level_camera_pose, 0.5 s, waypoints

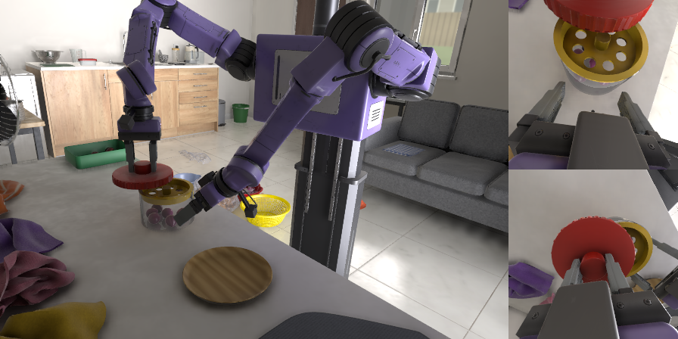R -266 309 823, 0 100 0, 98 0 18, 42. L -134 406 781, -64 71 31, 44 0 90, 94. Base. Camera 1234, 2 35 94, 100 -5 0
R434577456500600500598500518042 L467601445436571531544500590094 B500500500

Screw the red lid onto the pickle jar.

R448579454500600500598500518038 L465601446437571531544500590094
